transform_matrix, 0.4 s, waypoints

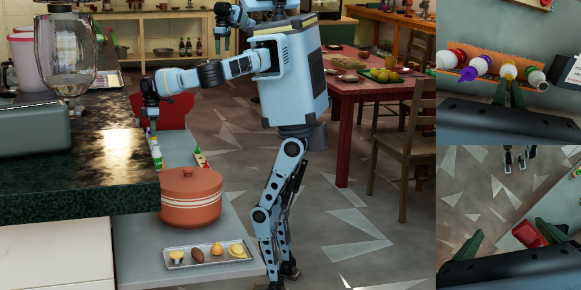R 388 -189 420, 0 1 -100, 0 100 1, 110. L 412 513 179, 0 0 -100, -58 82 0, 11. Base. Camera -724 2491 917, 37 -87 -33, -92 -39 0
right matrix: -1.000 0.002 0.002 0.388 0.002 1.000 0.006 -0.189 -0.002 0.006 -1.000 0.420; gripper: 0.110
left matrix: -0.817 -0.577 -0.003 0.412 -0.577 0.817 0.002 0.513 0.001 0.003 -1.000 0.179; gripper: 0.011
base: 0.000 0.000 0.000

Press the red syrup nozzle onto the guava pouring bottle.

right matrix: -1.000 0.002 0.001 0.388 0.002 1.000 0.006 -0.189 -0.001 0.006 -1.000 0.420
left matrix: -0.817 -0.577 -0.003 0.412 -0.577 0.817 0.002 0.513 0.001 0.003 -1.000 0.178; gripper: 0.021
